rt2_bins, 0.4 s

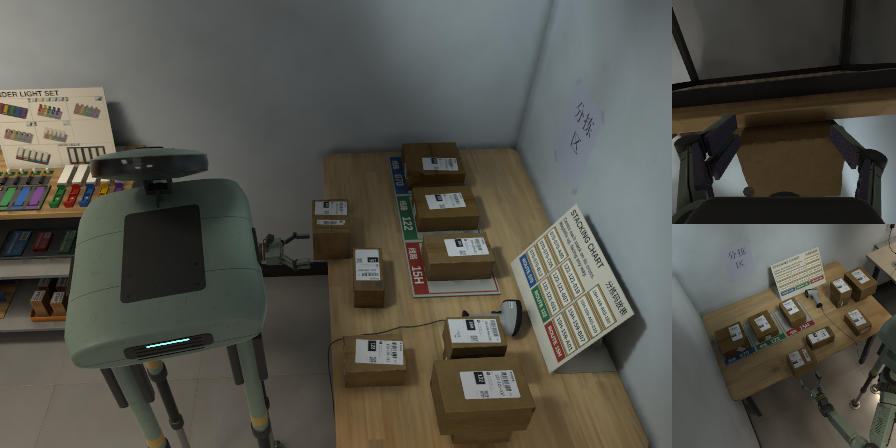R 466 -383 -24, -19 -98 4, 98 -18 11, 109. Base. Camera -934 -173 1438, 71 -16 -69, -22 -97 -1

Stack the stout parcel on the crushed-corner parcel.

0 122 98 129 128 128 129 24 128 128 128
